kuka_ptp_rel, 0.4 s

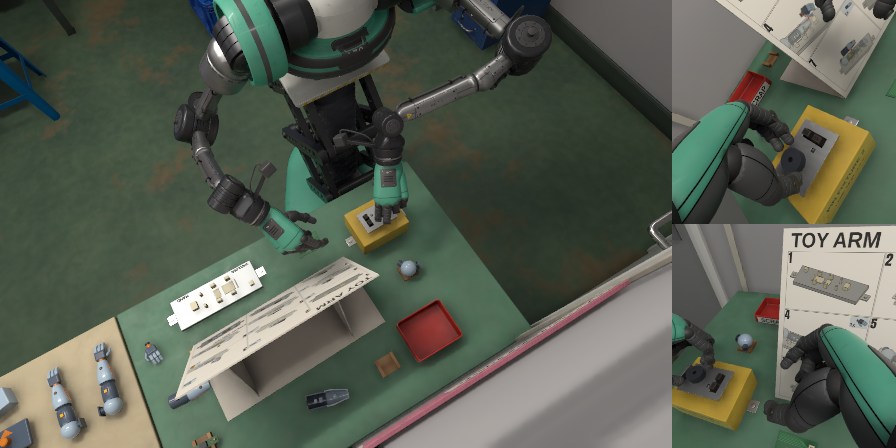R joints -12 33 28 129 74 -73 20, 404 -260 154, 1 65 -76, 100 -1 1, 26, tips 15 18 124, 15 75 125, 6 43 74, -10 40 66, -21 39 60. L joints 88 20 -98 115 40 -73 75, 409 -92 104, 1 2 -100, -88 47 0, 32, tips 15 -23 124, 24 -71 125, 7 -71 125, -9 -40 66, -21 -39 60. Torso joints 228. Base. Camera 789 -367 1070, -38 15 -91, 49 87 -6

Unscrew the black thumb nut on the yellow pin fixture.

R: PTP_REL {A1 -0.04, A2 -0.02, A3 -0.06, A4 0.03, A5 -0.08, A6 0.04, A7 0.01}
R: GRIP(25.6)
L: PTP_REL {A1 6.20, A2 4.61, A3 -4.18, A4 -6.81, A5 30.66, A6 26.34, A7 -54.36}
L: GRIP(32.2)
